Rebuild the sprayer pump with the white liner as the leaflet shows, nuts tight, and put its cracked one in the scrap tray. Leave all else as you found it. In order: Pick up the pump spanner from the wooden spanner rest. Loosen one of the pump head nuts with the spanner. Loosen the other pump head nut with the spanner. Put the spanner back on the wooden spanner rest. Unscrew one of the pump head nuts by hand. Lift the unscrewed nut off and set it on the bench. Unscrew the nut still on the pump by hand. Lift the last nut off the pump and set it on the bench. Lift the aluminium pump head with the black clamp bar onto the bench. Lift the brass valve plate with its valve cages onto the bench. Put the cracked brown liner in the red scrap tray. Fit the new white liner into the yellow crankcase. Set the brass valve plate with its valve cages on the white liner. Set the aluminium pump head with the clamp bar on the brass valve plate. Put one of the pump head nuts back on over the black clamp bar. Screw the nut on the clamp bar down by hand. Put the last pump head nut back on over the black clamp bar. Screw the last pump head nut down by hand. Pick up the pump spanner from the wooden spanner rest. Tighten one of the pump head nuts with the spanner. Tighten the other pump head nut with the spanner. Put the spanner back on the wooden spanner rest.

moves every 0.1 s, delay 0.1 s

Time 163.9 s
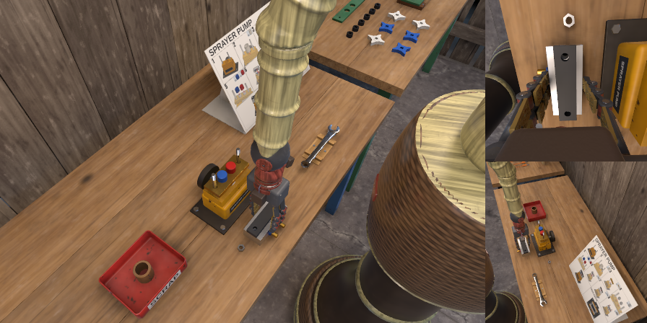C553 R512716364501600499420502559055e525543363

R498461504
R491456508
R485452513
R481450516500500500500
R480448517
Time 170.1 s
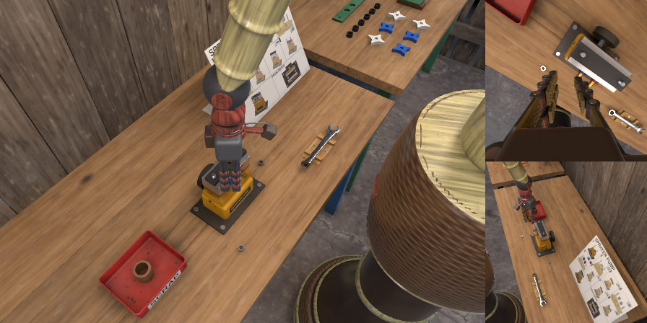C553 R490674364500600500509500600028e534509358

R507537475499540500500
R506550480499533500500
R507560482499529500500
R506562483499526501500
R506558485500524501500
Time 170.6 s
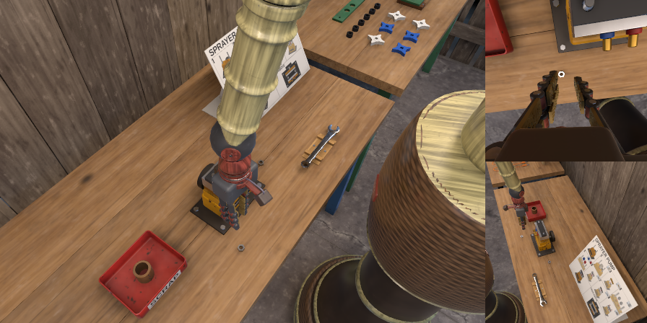C553 R493695351501600500570499571028e524526350

R505544488500519501500
R504529492500513501500
R502513497499507501500
Re492507499
R500499501
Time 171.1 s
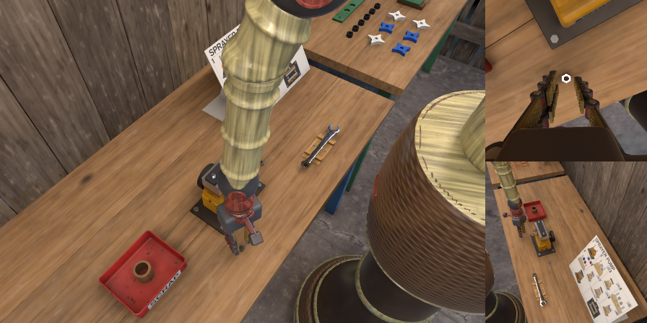C553 R495715346501600500588499548028e516544347

hold
hold
R501505500501500501500
R502511500
R503515500501500501500
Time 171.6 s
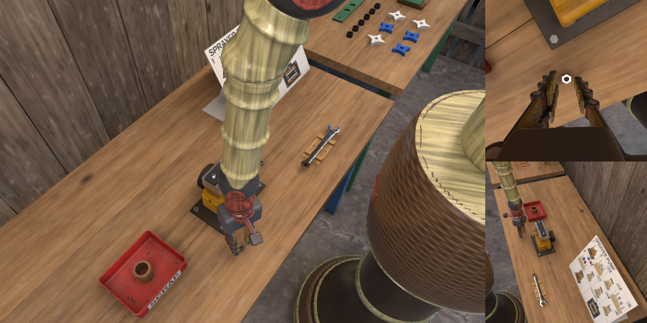C553 R495716346500600499588500547028e515544347

R501512501
R501506501
hold
hold
R502500500500500500472
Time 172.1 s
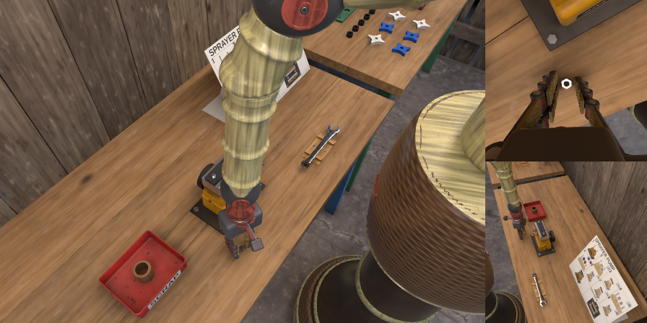C553 R495721346500600500588500547028e514549346

hold
hold
hold
hold
hold
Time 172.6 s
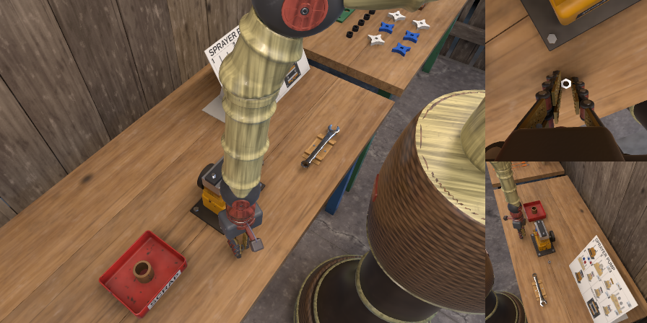C553 R495722346500600500588500547017e514549346

hold
hold
hold
hold
R502488501
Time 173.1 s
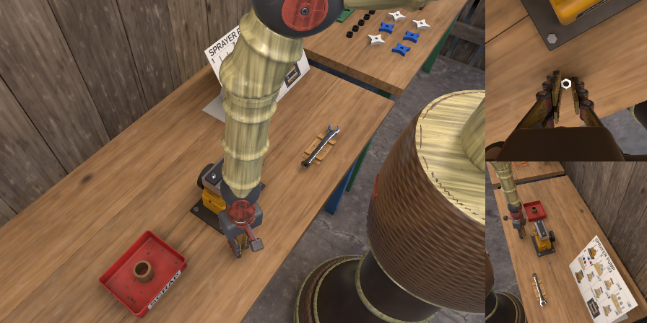C553 R495722346500600500588500547016e514549346

R502477501
R500469501500495500500
R501469502500488500500
R499470504500474500500
R498471505500460500500
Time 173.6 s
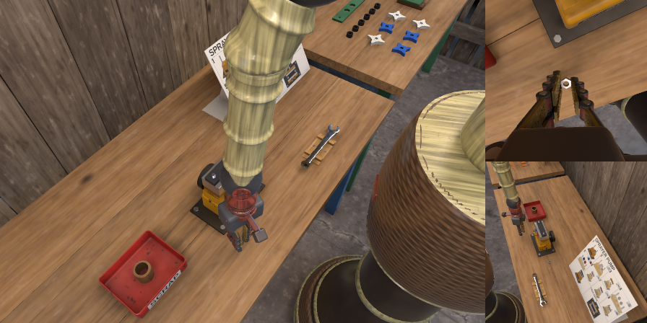C553 R495710346499600500582501557016e517540346

R496470506501448499500
R497467507501441499500
R497465508501438499500
R497465508500438500500
R497466508500438500500
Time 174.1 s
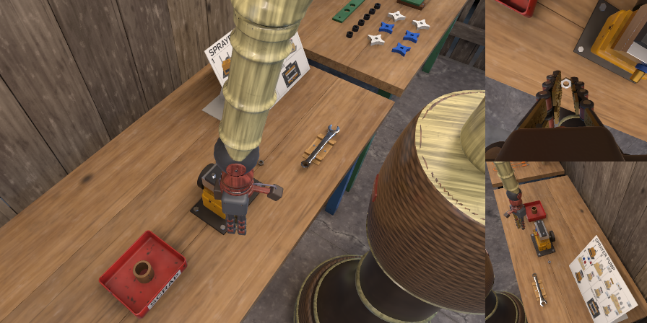C553 R493693350499600500492500600016e523523349

R497466508501438499500
R496466508501438499500
R496468509501438500500
R492473515500437500500
R489479522501437500500
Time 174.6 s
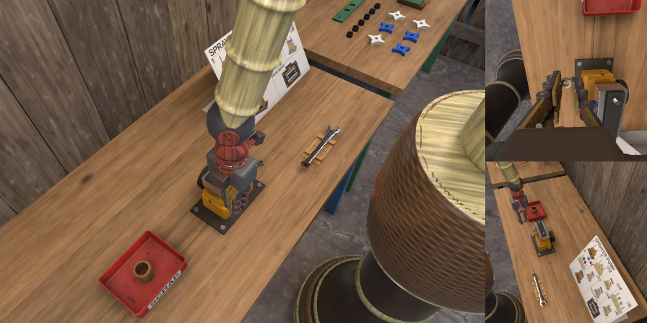C553 R491679353499600500414499550016e529513351

R485483527501438499500
R485486528501438500500
R484489528501438500500
R486493528501439500500
R487495525501446500500
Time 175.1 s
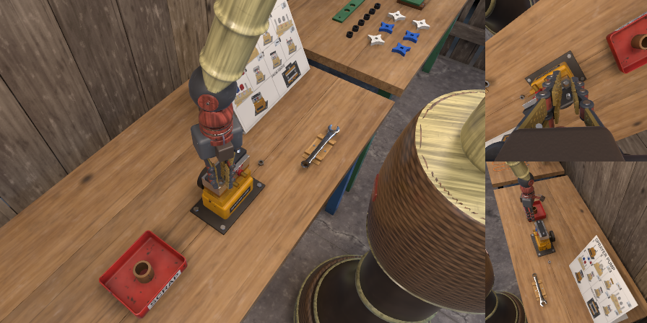C553 R483673366500600500415500448016e531509358

R489498521500455500500
R493504514500470500500
R496507508500483500500
R500506503
R501501502500498501500
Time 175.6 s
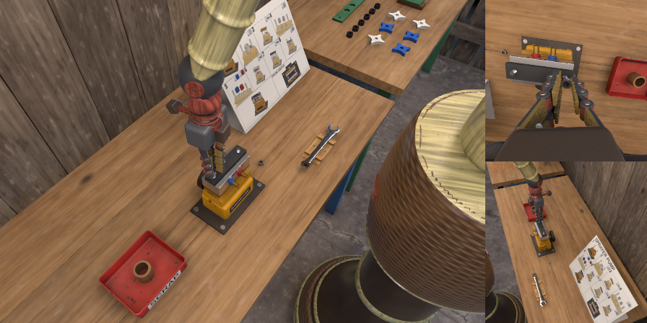C553 R478674374500600500457500410016e528513363

R502498501
hold
hold
R501502501
R502505501
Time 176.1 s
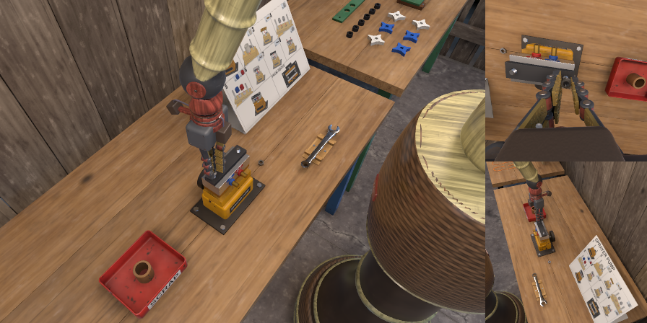C553 R478675374500600500457500410016e528513364

R502507501
R502505501
hold
R502500501500503500500
R502500501500519500500
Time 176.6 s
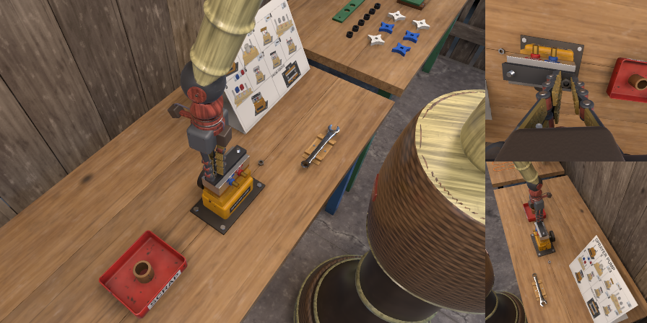C553 R479677374500600500457500410016e527515364

R502500501500538500500
R502500501500552500500
R502500501500559500500
R502500501500561500500
R502500501499562500500
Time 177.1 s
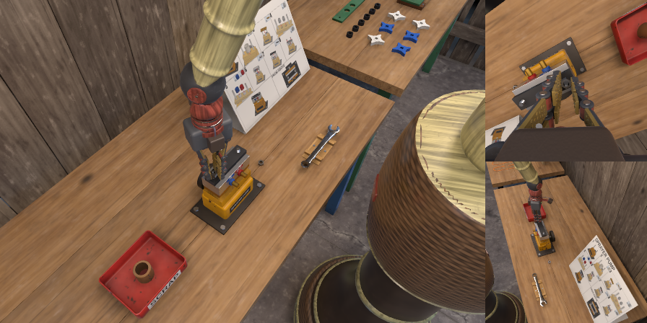C553 R478677374500600500407500463016e527515364

R503500501499561501500
R503500501500562501500
R503500500500562500500
R503500500499562500500
R503500500499561500500
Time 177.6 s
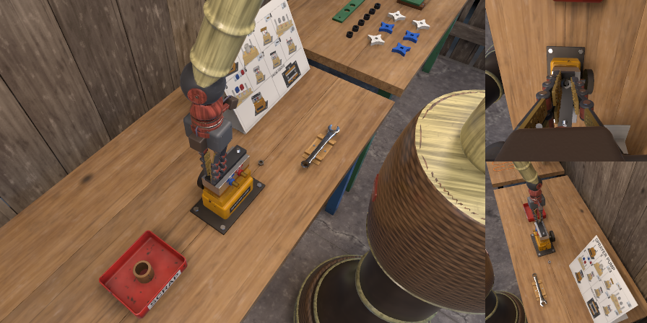C553 R478677374499600501422499562016e527515364

R503500500499561500500
R503500500499561500500
R503500500499562500500
R503500499499562500500
R503500499499561500500
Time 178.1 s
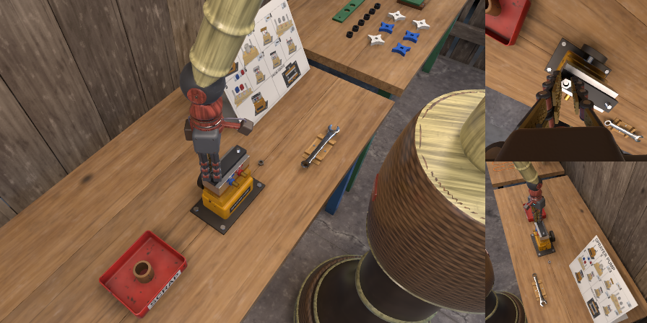C553 R478677374500600501515499599016e527515364

R503500499499561501500
R503500499499562501500
R503500499499562501500
R502500499499561500500
R502500499499561501500
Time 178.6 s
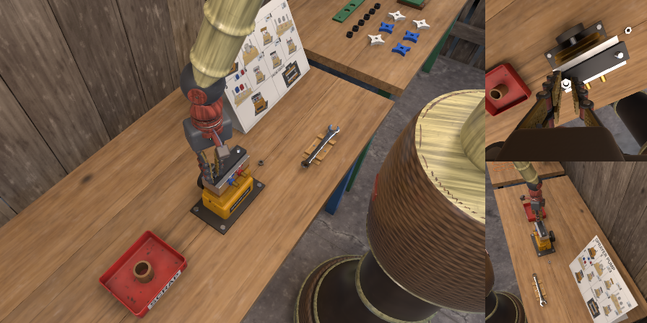C553 R478678374500600501593500536016e527516363

R502500499499562501500
R502500499499562501500
R501499499499562501500
R501499499499561501500
R501499500499561501500
